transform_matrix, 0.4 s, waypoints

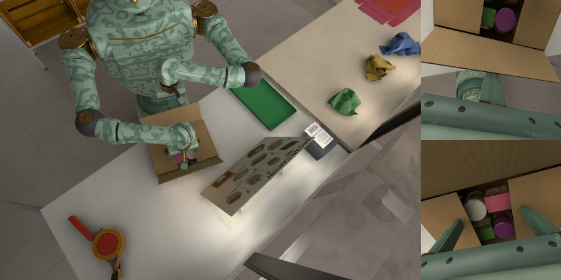R 524 0 873, -8 0 -100, -2 -100 0, 110. L 336 8 936, 8 -11 -99, -2 -99 11, 0. Base. Camera 850 -48 1765, -35 18 -92, 36 93 5
right matrix: 0.996 -0.017 -0.084 0.524 -0.017 -1.000 0.003 0.000 -0.084 -0.001 -0.996 0.873; gripper: 0.110
left matrix: 0.996 -0.020 0.082 0.336 -0.011 -0.994 -0.111 0.008 0.084 0.110 -0.990 0.936; gripper: 0.000
base: 0.000 0.000 0.000

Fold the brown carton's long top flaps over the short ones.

right matrix: 0.996 -0.016 -0.088 0.523 -0.016 -1.000 0.004 -0.001 -0.088 -0.002 -0.996 0.871
left matrix: 0.972 -0.037 0.233 0.386 -0.010 -0.993 -0.115 0.008 0.236 0.110 -0.966 0.944
